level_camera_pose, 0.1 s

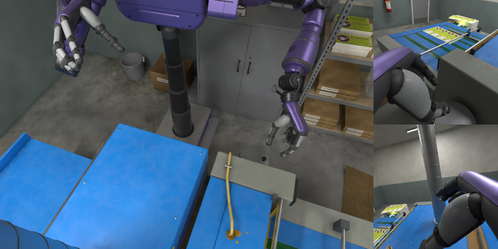R -342 510 698, 57 57 -59, -46 -37 -81, 168, tips 26 -19 216, 37 182 218, 7 183 219, -22 184 213, -49 181 180. L 399 1063 609, -49 77 -41, -64 0 77, 35, tips 26 -39 217, 26 -125 219, 11 -76 129, -17 -70 115, -38 -68 104. Camera 2107, -5 81 59, 100 6 0
R415628425557557441454463419168t500500500i500500500m500500500r500500500l500500500 L600766402451577459436500577035t500500500i500500500m500500500r500500500l500500500

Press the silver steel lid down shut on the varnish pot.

done
